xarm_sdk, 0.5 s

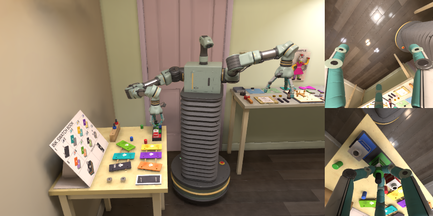R 415 -277 76, 0 0 -100, 85 53 0, 19, tips 0 -18 146, 15 7 145, -12 14 145. L 361 476 336, 0 0 -100, 0 -100 0, 142, tips 0 82 147, 71 -41 147, -71 -41 147. Base. Camera 1708 129 777, -89 -25 -39, -25 97 -4
right.set_servo_cartesian([414.6, -277.2, 76.4, -179.9, 0.2, 121.8])
right.set_gripper_position(114)
right.move_thumb(0.0, -17.8, 145.5)
right.move_index(14.7, 6.8, 145.4)
right.move_middle(-12.3, 13.7, 145.1)
left.set_servo_cartesian([361.0, 476.5, 335.7, 180.0, 0.1, 0.0])
left.set_gripper_position(850)
left.move_thumb(0.0, 82.0, 146.6)
left.move_index(71.1, -41.1, 146.5)
left.move_middle(-71.1, -41.0, 146.5)
base.move(0.0, 0.0, 0.0)

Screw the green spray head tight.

right.set_servo_cartesian([415.1, -277.8, 82.5, -179.9, 0.1, 145.9])
right.set_gripper_position(158)
right.move_thumb(0.0, -22.0, 146.0)
right.move_index(18.2, 8.8, 145.2)
right.move_middle(-15.1, 15.1, 145.4)
left.set_servo_cartesian([361.1, 476.5, 335.7, 180.0, 0.2, 0.0])
